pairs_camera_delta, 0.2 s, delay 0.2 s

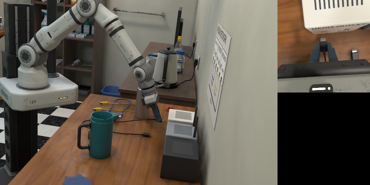R 89 116 1504, 31 92 24, -14 30 -94, 19. Base. Camera 627, 9 -94 -31

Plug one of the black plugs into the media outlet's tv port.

position x=+6 y=+0 z=-4 rotation rx=+0.0 ry=+0.0 rz=-0.1 grip=-19 | base forward=+0 left=+0 turn_left=+0.0
